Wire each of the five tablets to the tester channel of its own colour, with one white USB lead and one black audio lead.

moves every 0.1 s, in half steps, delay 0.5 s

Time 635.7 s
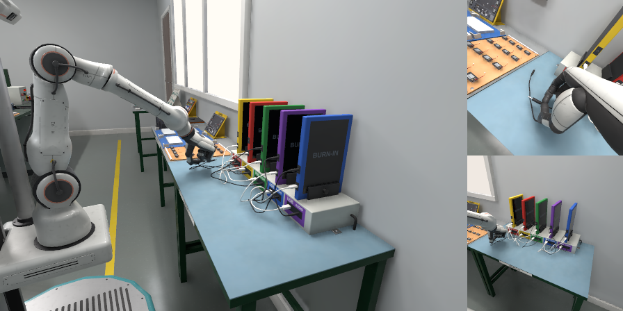C517 R456603536485597521582500558000t524555655i527573657m509564589r486561580l468560572e369497441

R512474496500532500500t501510495i501491495
R512472496500532500500t501511495i501490494
R515474496500534500500t501513494i502488493
R515472496500536500500t502513493
R517472497500536500500
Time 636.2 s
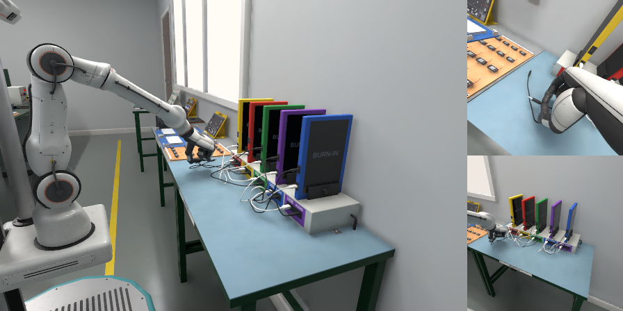C517 R458601536487597523588500547000t525555655i527573657m509564589r486561580l468560572e367496440

R517474497500534500500
R517474497500534500500
R515474496498536499500
R518474495498536499500
R518474495500536500500
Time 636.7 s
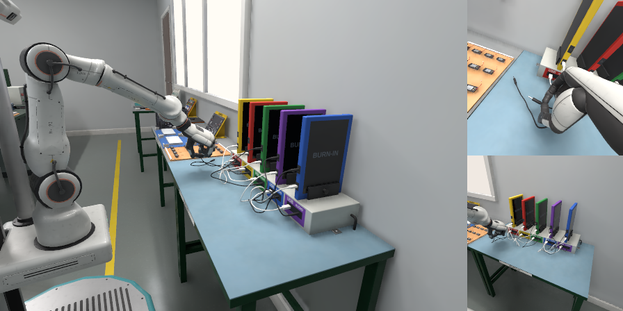C517 R462594535495596527599500517000t524555655i527573657m509564589r486561580l468560572e365496439

R517474497500536500500
R517476497500536500500
R517478497499536502500
R517478497499536502500
R520478497499534502500
